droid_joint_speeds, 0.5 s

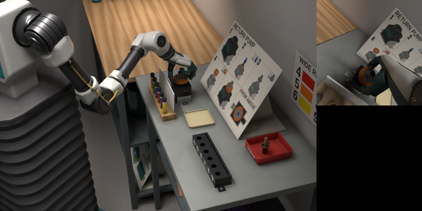R joints 18 7 97 -13 -83 31, 513 -325 96, 0 0 -100, 83 -55 0, 61, tips 15 8 124, 24 84 125, 6 85 125, -10 40 64, -22 39 57. Torso joints 438. Base. Camera -806 -1240 1098, 64 51 -58, 59 -81 -6

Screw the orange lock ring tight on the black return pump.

[0.05, 0.61, -0.05, 1.74, 0.07, -1.71, 0.36, 0.000, 0.000, 0.000, 0.000, 0.000, 0.000, 0.000, 0.000, 0.000, 0.000, 0.000, 0.000, 0.001, 0.000, 0.003, 0.000, 0.000, 0.000, 0.000]
